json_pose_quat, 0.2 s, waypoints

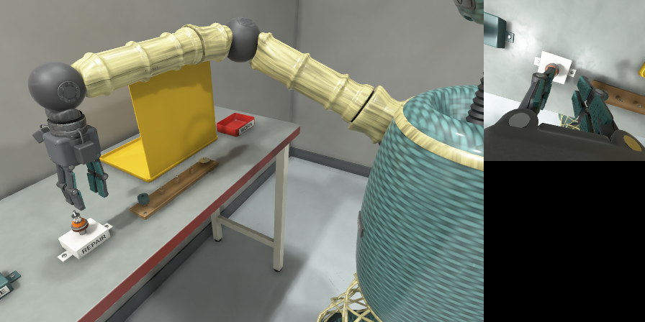R 787 112 122, 8 3 -100, -34 -94 -6, 42. Base. Camera 334 537 502, 21 -83 -52, -98 -22 -4
{"arm": {"position": [0.787, 0.112, 0.122], "rotation": [0.024, -0.984, 0.175, -0.035], "gripper": 0.042}, "base": [0.000, 0.000, 0.000]}

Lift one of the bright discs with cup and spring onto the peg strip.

{"arm": {"position": [0.802, 0.138, 0.112], "rotation": [-0.005, -0.984, 0.175, 0.000]}, "base": [0.000, 0.000, -0.001]}
